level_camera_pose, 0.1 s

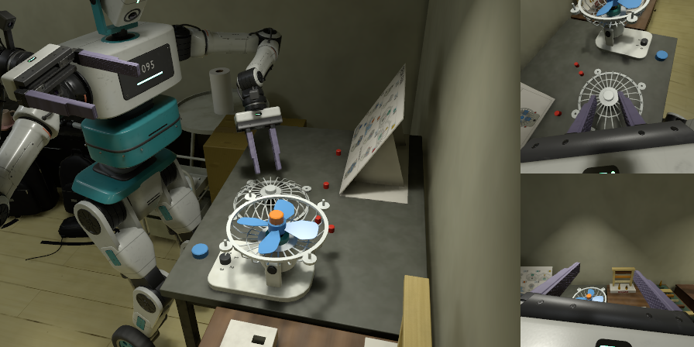R -270 271 708, 94 15 -29, -31 14 -94, 128. L -19 666 1056, 15 79 -60, -97 0 -24, 50. Base. Camera 773, -3 54 84, 100 6 0
R432568427594515471469514406128 L495666514515579440403500476050 B500500500

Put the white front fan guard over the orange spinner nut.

L496670512515579441403500475051
